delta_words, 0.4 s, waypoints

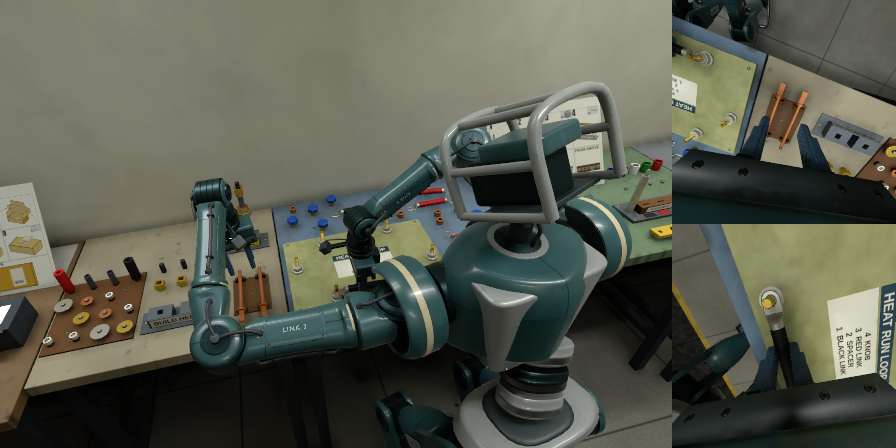R 22 773 723, 0 100 1, -19 -1 98, 18. L -258 649 683, 8 100 3, -94 9 -34, 40. Base. Camera 822, -3 62 79, 100 6 0

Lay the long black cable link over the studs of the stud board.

R right 0 tipaway 0 close 9 L right 2 up 18 away 9 tipnear 1 cw 2 tipleft 4 B500500500
